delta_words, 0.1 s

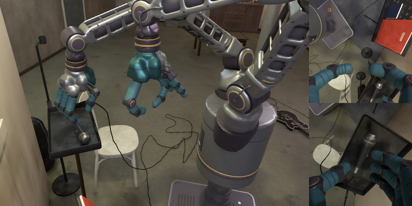R -315 604 915, -8 99 13, -63 5 -78, 56, tips 0 -44 232, 37 41 235, 0 40 235, -37 41 235. L -3 480 752, 4 100 -1, -70 2 -71, 40, tips 0 35 208, 37 -164 207, 0 -33 210, -37 -164 206. Camera 1794, 2 51 86, 100 -4 0

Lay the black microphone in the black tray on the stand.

R right 26 up 32 away 3 tipright 1 open 1t500500500i500500500m500500500r500499500 L right 0 tipaway 0t500500500i500500500m500500500r500500500
